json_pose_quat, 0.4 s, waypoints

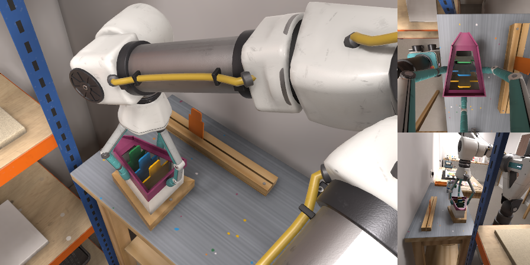R 429 49 943, 0 0 -100, 83 -56 0, 82, tips 0 -47 198, 40 28 199, -39 23 199. Camera 154 -228 1503, 55 35 -76, 58 -82 4
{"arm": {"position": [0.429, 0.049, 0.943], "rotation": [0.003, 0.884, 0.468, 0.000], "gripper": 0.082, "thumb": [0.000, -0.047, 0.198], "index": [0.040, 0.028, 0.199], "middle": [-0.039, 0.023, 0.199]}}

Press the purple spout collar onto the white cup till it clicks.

{"arm": {"position": [0.429, 0.049, 0.940], "rotation": [-0.001, 0.882, 0.472, -0.001], "gripper": 0.087, "thumb": [0.000, -0.050, 0.198], "index": [0.043, 0.030, 0.199], "middle": [-0.042, 0.025, 0.199]}}
